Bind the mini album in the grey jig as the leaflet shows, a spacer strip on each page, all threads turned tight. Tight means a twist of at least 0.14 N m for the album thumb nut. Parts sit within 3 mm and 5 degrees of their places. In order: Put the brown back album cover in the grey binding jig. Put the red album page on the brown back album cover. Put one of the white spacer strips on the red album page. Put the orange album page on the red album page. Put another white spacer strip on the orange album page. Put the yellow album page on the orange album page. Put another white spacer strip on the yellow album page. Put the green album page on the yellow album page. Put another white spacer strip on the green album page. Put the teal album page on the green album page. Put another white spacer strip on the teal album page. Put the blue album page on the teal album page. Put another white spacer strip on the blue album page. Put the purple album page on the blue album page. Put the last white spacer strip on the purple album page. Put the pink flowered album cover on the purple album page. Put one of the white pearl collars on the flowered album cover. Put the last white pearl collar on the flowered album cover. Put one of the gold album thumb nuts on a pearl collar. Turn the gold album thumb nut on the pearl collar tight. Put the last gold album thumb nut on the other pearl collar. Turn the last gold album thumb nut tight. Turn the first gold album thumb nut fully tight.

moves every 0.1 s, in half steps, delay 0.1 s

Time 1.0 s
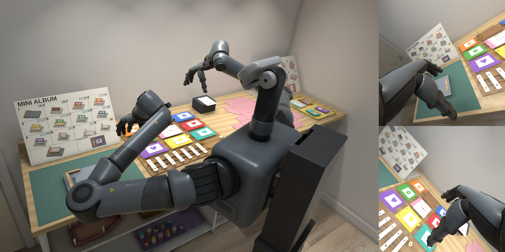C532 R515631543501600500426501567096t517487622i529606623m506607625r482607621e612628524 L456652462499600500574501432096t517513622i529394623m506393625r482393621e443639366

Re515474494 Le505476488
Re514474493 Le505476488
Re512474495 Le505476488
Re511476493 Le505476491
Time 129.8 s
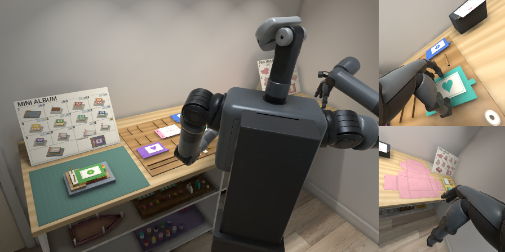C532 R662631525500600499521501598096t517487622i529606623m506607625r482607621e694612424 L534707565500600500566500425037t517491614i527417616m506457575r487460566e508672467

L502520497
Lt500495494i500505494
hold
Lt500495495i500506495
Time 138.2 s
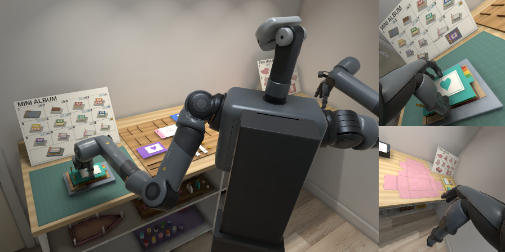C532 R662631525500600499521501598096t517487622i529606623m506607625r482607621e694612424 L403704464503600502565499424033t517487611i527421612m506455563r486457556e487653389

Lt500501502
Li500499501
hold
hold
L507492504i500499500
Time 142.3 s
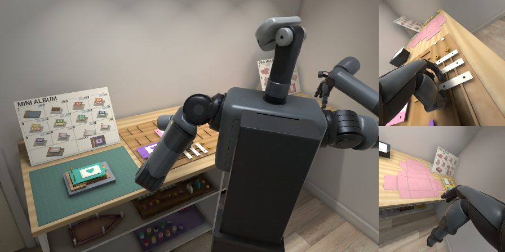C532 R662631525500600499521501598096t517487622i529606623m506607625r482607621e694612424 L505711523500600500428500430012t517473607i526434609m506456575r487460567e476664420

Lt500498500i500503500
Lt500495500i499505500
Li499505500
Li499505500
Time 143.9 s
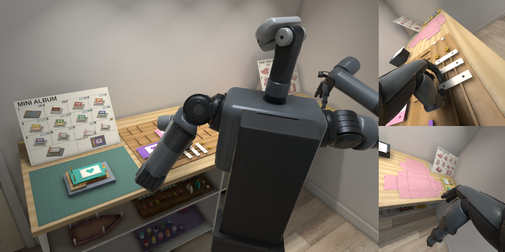C532 R662631525500600499521501598096t517487622i529606623m506607625r482607621e694612424 L505711523500600500428500430006t517470608i525440609m506456568r487460560e476664420

L480462490m500500497
L466450483m500499498r500499499
L448438474500502500500
L434434466
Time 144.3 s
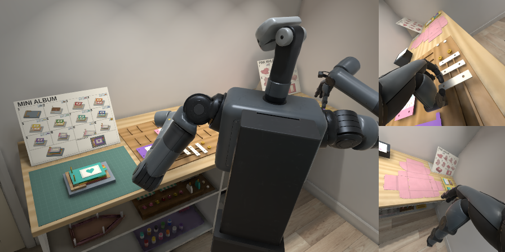C532 R662631526500600499521501598096t517487622i529606623m506607625r482607621e694612424 L501703521500600500429500430006t517470608i525440609m506456564r487459557e473662417

L419448459
L411468454e490474459
L406484453e497478460
L405492452500502500500
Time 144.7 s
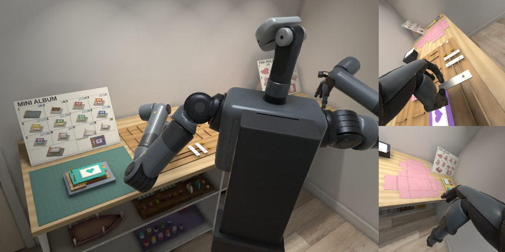C532 R662631525500600499521501598096t517487622i529606623m506607625r482607621e694612424 L481692511500600500428500430006t517470608i525440609m506455564r487458557e469654407

L405498452
L404500454
L402498453
L405498452
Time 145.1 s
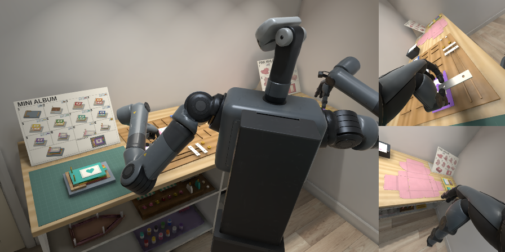C532 R662631525500600499521501598096t517487622i529606623m506607625r482607621e694612424 L463692502500600501428501431006t517470608i525440609m506455564r487458557e468650402

L405500452
L405500452
L404498454500502500500
L404498454
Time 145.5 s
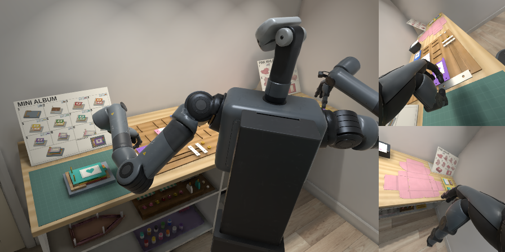C532 R662631525500600499521501598096t517487622i529606623m506607625r482607621e694612424 L442692491500600500428500431006t517470608i525440609m506455564r487458557e466646400

L404498454
L404498454
L404498454
L404500454
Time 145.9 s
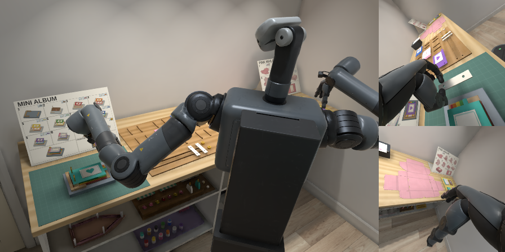C532 R662631525500600499521501598096t517487622i529606623m506607625r482607621e694612424 L421692480501600500427501431006t517470608i525440609m506455564r487458557e461642403

L404500454
L408500455
L418498461501502503500
L435500469
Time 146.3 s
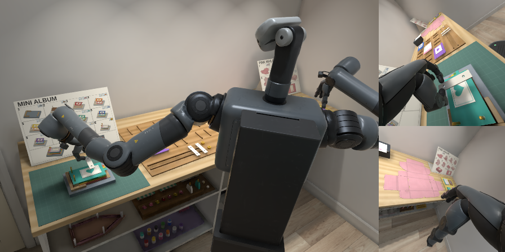C532 R661631525500600499521501598096t517487622i529606623m506607625r482607621e694612424 L400692469501600500427501431006t517470608i525440609m506455564r487458557e453637410

L453500478499500502500
L469500485
L484500492
hold
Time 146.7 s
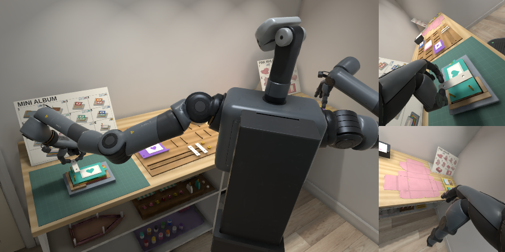C532 R661631525500600499521501598096t517487622i529606623m506607625r482607621e694612424 L389692464500600500427501432006t517470608i525440609m506455564r487458557e448632418

hold
hold
L497506498502502501500
L493510496503502502500
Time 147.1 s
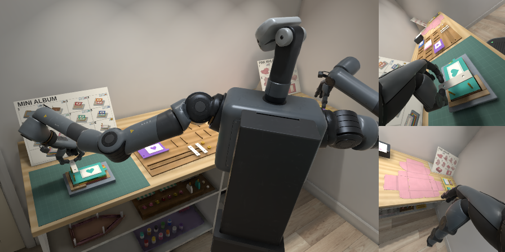C532 R662631525500600499521501598096t517487622i529606623m506607625r482607621e694612424 L388692464500600500427500432006t517470608i525440609m506455564r487458557e448632418

L493516493505502503500
L493520493505502503500
L496516495503500502500
L498508499
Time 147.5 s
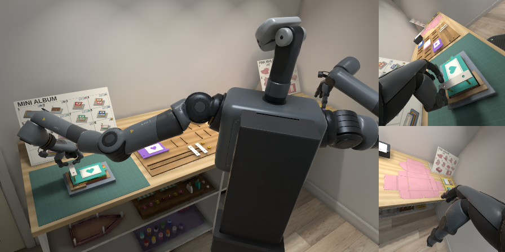C532 R661631525500600499521501598096t517487622i529606623m506607625r482607621e694612424 L386695462498600503426501433006t517470608i525440609m506455564r487458557e448633420

L501506503
L501504506
L499502502
L498502499
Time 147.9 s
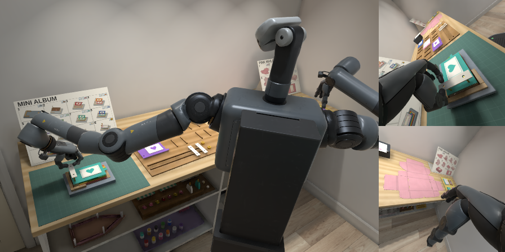C532 R662631525500600499521501598096t517487622i529606623m506607625r482607621e694612424 L386697463498600504426501433006t517470608i525440609m506455564r487458557e448633420

L499502497
hold
L501500498
L503502499
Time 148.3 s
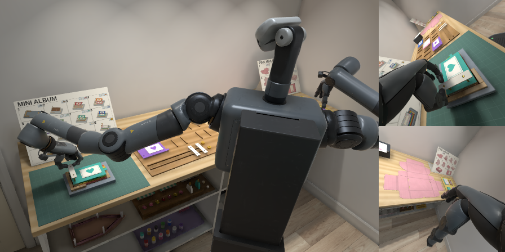C532 R662631525500600499521501598096t517487622i529606623m506607625r482607621e694612424 L386697462498600504426501433006t517470608i525440609m506455564r487458557e448633421

L502506501
L500508500
hold
hold
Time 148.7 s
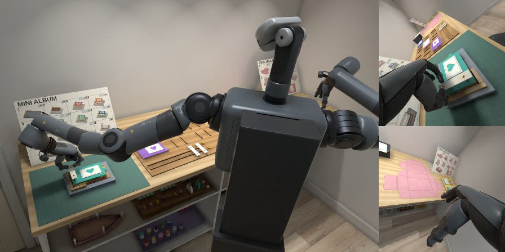C532 R662631525500600499521501598096t517487622i529606623m506607625r482607621e694612424 L386698462498600504426501433006t517470608i525440609m506455564r487458557e448634421

hold
L500508500
L500518500
L500524500
L499526502
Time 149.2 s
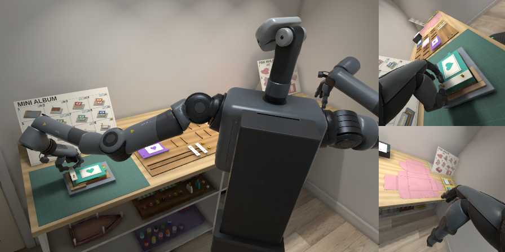C532 R662631525500600499521501598096t517487622i529606623m506607625r482607621e694612424 L386701462498600504426501433006t517470608i525440609m506455564r487458557e448634422

L500520500
L500512500t501495498i500505498r500499499
L500506500t500498499i500502499r500499500
Lt500501500i500499500r500501500
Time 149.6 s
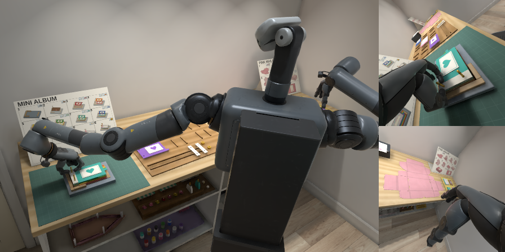C532 R661631525500600499521501598096t517487622i529606623m506607625r482607621e694612424 L386705462498600504426501433006t517470608i525440609m506455564r486457557e448635424

Lt500502500i500498500r500501501
Lt500503500i500497500
Lt500504500i500494500m500501504r500501503
Lt500502500m500501507r500501505
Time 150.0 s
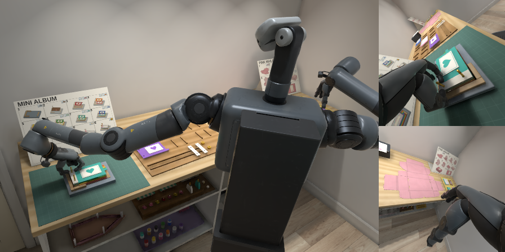C532 R662631525500600499521501598096t517487622i529606623m506607625r482607621e694612424 L386705463497600504426501433010t517472607i525438609m506455564r487458557e448635425

Lm500501507r500501505
Lm500500506r500500506
Lm500500504
Lm500500503r500500503
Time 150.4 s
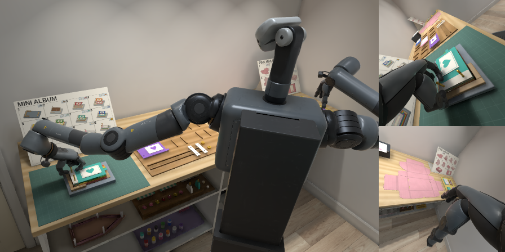C532 R662631525500600499521501598096t517487622i529606623m506607625r482607621e694612424 L386705463497600504426501433012t517474607i526434609m506456572r487460564e448635425

hold
hold
L500482500r500500501
L502464501
L511446505
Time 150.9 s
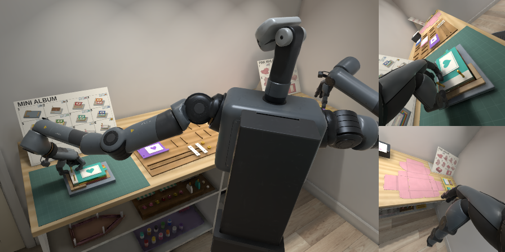C532 R661631526500600499521501598096t517487622i529606623m506607625r482607621e694612424 L386703463498600504426501433012t517474607i526433609m506456574r487460566e448635424

L527440514t500503500i500497500
L550460533500496500500t500508500i501492500e523510444
L573488553498490499500t500511502i501487502
L583502564498482499500t500514507i501487507
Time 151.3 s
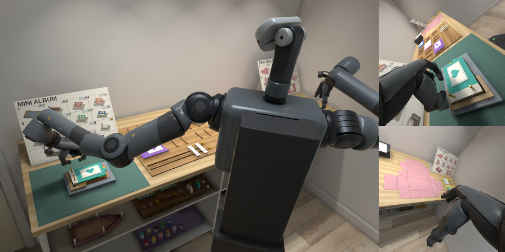C532 R662631525500600499521501598096t517487622i529606623m506607625r482607621e694612424 L392693467497600504427500432017t517477607i526430609m506456574r487460567e451635414

L584506569501476498500i501491506
L583508568501474498500
L581508570501474498500
L581508570501476498500
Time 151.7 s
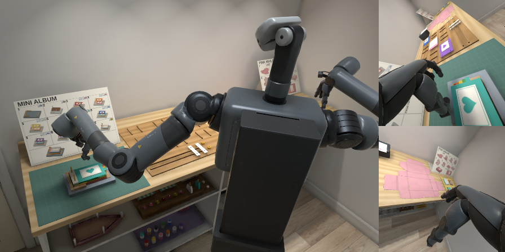C532 R662631525500600499521501598096t517487622i529606623m506607625r482607621e694612424 L410694481497600502439500421037t517490614i527417616m506456574r487460567e460643405

L581510570501476498500
L580510569500474500500
L580508569498474499500
L580508569501474498500
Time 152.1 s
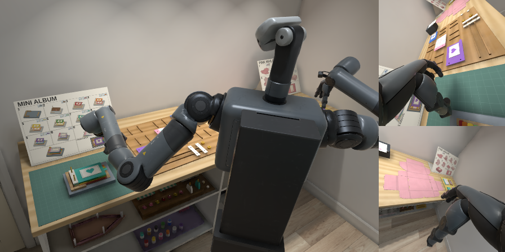C532 R662631525500600499521501598096t517487622i529606623m506607625r482607621e694612424 L430696499497600501457500410038t517491614i527417616m506456574r487460567e467651404

L580508569501474498500
L579508570500474500500
L579508570500474500500
L578508572501474498500e527542543
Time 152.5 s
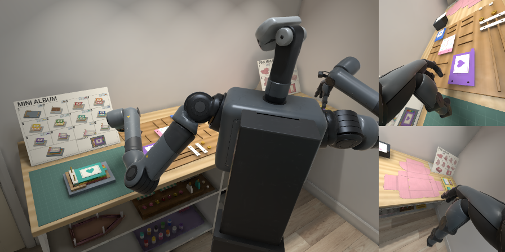C532 R662631525500600499521501598096t517487622i529606623m506607625r482607621e694612424 L447697515497600501475500403038t517491614i527417616m506456574r487460567e472657409

L573508576501474498500e531544557
L564510582500474500500e528540569
L555510589500474500500e527536581
L551508593500474500500e529534586
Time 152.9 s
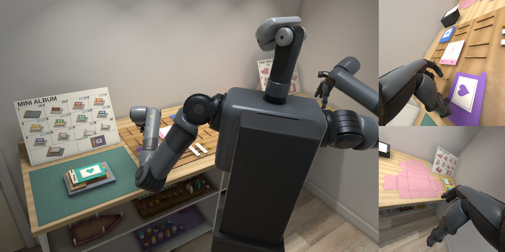C532 R662631525500600499521501598096t517487622i529606623m506607625r482607621e694612424 L461698530498600500492500400038t517491614i527417616m506456574r487460567e476664419

L548508593500476500500e531528590
L547508595500476500500
L547508595501474498500
L547508595501474498500
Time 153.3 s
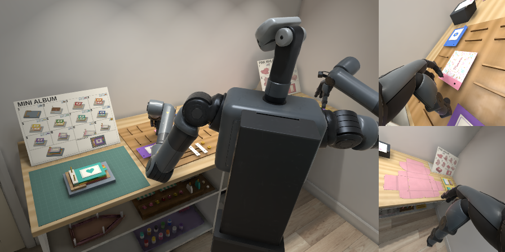C532 R661631525500600499521501598096t517487622i529606623m506607625r482607621e694612424 L472700551498600500511500401038t517491614i527417616m506456574r487460567e483671440

L548510596500474500500
L548510593500474500500
L548508593500474500500
L548510593500474500500
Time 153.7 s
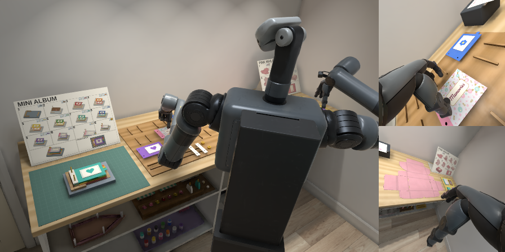C532 R662631525500600499521501598096t517487622i529606623m506607625r482607621e694612424 L483701572499600499530500405038t517491614i527417616m506456575r487460567e492671460

L548510593501474498500
L548510596501474498500
L548512593500474500500
L544510581500476500500
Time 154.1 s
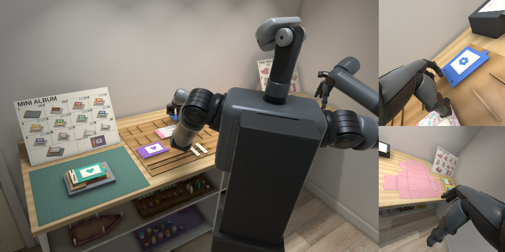C532 R662631525500600499521501598096t517487622i529606623m506607625r482607621e694612424 L494702593500600499548499412038t517491614i527417616m506456575r487460567e503663482

L538508568503476499500
L528508550503474499500
L518506532501476498500
L507504516501484498500
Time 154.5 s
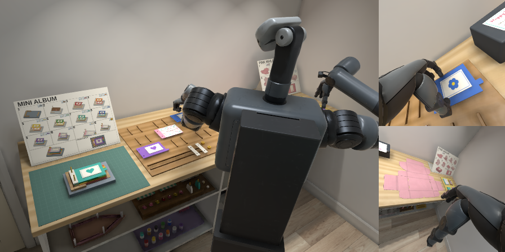C532 R662631526500600499521501598096t517487622i529606623m506607625r482607621e694612424 L502703609500600500563500423038t517491614i527417616m506456575r487460567e513648499

L500504504500494500500
L498502499
hold
hold
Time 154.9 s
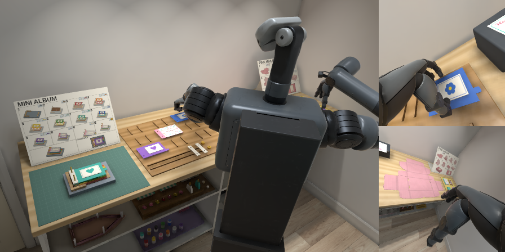C532 R662631525500600499521501598096t517487622i529606623m506607625r482607621e694612424 L502704611500600500569500427038t517491614i527417616m506456575r487460567e516642503

L504506498500504500500
L505512496500506500500
L503520495
L502524497500502500500
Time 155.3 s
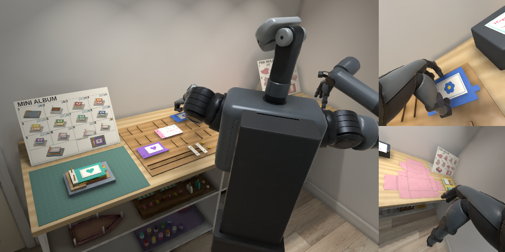C532 R662631526500600499521501598096t517487622i529606623m506607625r482607621e694612424 L503705611500600500567500426038t517491614i527417616m506456575r487460567e516643503

L501520498500502500500
L501514498
L502514497
Lt501495494i500505494
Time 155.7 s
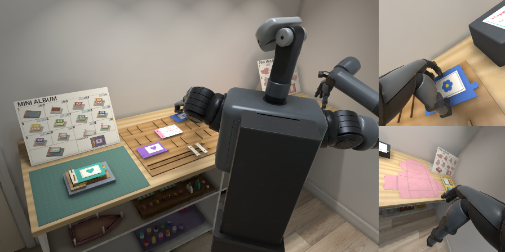C532 R662631525500600500521500598096t517487622i529606623m506607625r482607621e694612424 L503707610500600501566501425037t517490614i527417615m506456575r487460567e516643503

hold
Lt500495495i500506495
Li500500501
Lt500498501i500502500r500500499
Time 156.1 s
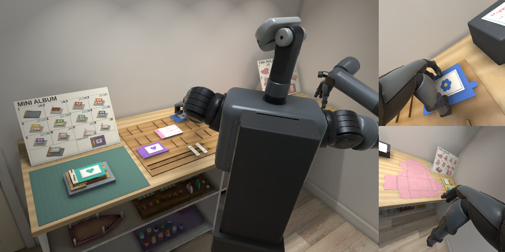C532 R662631526500600499521501598096t517487622i529606623m506607625r482607621e694612424 L503709610500600500566500425031t518486609i527421609m506456575r487460567e517643503

Lt500497501i499505500m500500498r500500497
Lm500500497
Li500505499m500500497r500500497
Lm500500497r500500497
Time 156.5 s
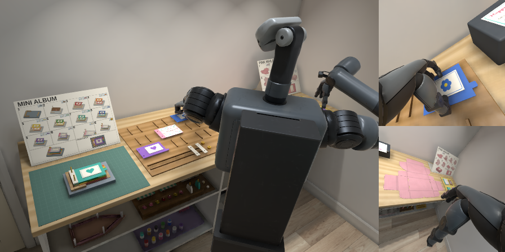C532 R662631525500600499521501598096t517487622i529606623m506607625r482607621e694612424 L503708610500600500566500425030t517486610i527422610m506456573r487459564e517643503

Lt501496499i500504499m500500497
Lm500500497r500499498
L498498499
L496486495
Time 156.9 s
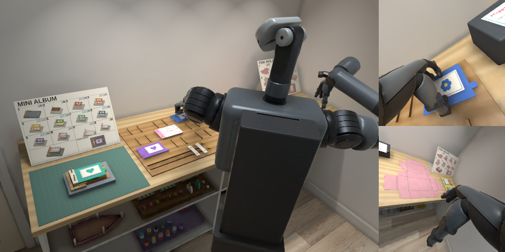C532 R662631525500600499521501598096t517487622i529606623m506607625r482607621e694612424 L503708610500600500566500425030t517486609i527422610m506456569r487459561e517643503

L491470485
L483458471t501495500i500505499m500500499r500500498
L471448451t501494499m500499498
L461442433i500506498m500500497r500499497
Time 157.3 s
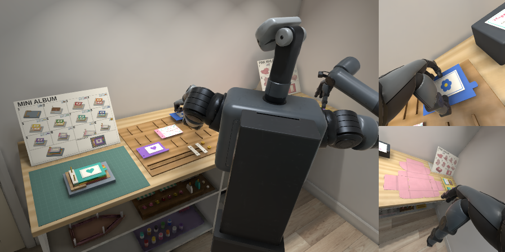C532 R662631526500600499521501598096t517487622i529606623m506607625r482607621e694612424 L502703607500600500566500425030t517486610i527422610m506456568r487458560e513650498

L455450418
L450466410m500499498r500499498
L448482406499502502500
L451492405
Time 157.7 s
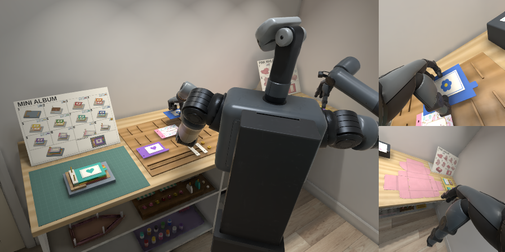C532 R662631525500600499521501598096t517487622i529606623m506607625r482607621e694612424 L493693590500600501566500425031t517486610i527422610m506456565r486457557e506663482

L450498403
L450500403e472528416
L449500404e472522416
L451498405
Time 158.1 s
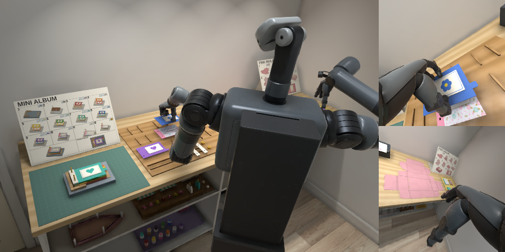C532 R662631526500600499521501598096t517487622i529606623m506607625r482607621e694612424 L482692569500600501566500425031t517486610i527422610m506455564r486457557e501672464

L449498404
L451500405
L451500405499500502500e473502410
L451498405e458490405
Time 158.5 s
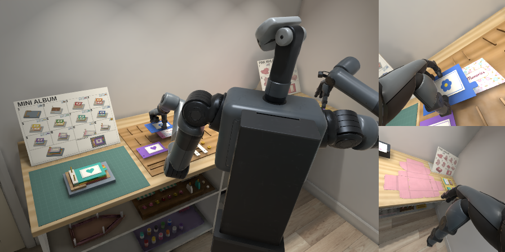C532 R662631525500600499521501598096t517487622i529606623m506607625r482607621e694612424 L471692548500600500566500425031t517486610i527422610m506455564r486457557e497675445

L448498406e465484405
L445498411500502500500
L439498417
L432498420
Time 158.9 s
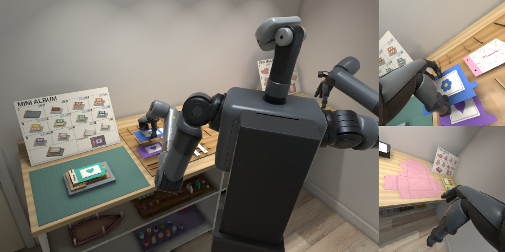C532 R661631525500600499521501598096t517487622i529606623m506607625r482607621e694612424 L460692527500600500565500424031t517486610i527422610m506455564r486457557e491672424

L427498424
L422498425
L421498427
L422498428
